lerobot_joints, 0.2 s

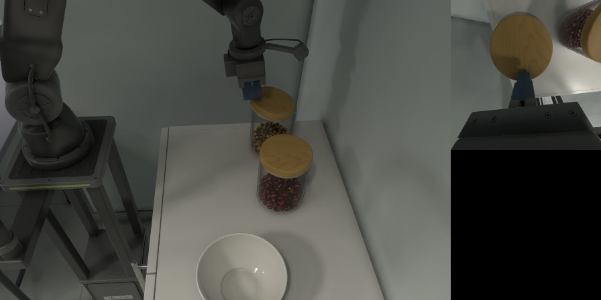R joints -19 18 115 -3 40 21, 399 80 168, 12 0 -99, 0 -100 0, 0. Camera 318 -532 636, 2 69 -72, 100 -5 -1
{"j1.pos": -19.1, "j2.pos": 18.2, "j3.pos": 114.8, "j4.pos": -3.2, "j5.pos": 40.5, "j6.pos": 21.3, "grip.pos": 0}

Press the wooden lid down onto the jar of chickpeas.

{"j1.pos": -19.1, "j2.pos": 19.4, "j3.pos": 115.5, "j4.pos": -3.3, "j5.pos": 38.7, "j6.pos": 21.4, "grip.pos": 0}
